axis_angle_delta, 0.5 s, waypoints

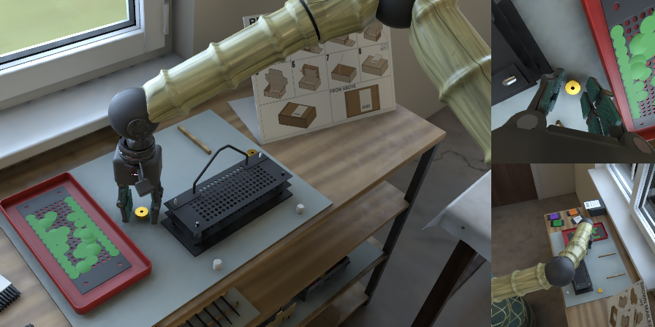R 796 -99 35, 0 0 -100, 82 57 -1, 41. Base. Camera 283 406 798, 37 -65 -66, -82 -57 9

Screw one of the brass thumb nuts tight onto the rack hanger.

position: 0.1 -0.1 -0.4; rotation: -0.03 -0.59 -0.81 0.1; gripper: 0.1
base: 0.0 0.0 0.0
